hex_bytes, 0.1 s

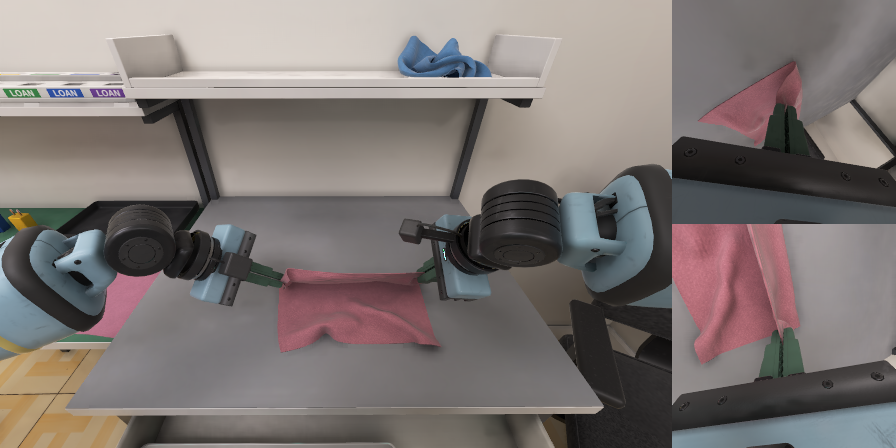R 153 348 331, -17 86 48, 0 -48 88, 2. L -106 360 333, 64 69 32, 24 -58 78, 2. Base. Head 0 36. Camera 538, 0 59 81, 100 0 0

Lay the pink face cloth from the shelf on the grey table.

7F279E8007C27FF7F9FFF7E07A27FC7DA81C828FD5800800800800800
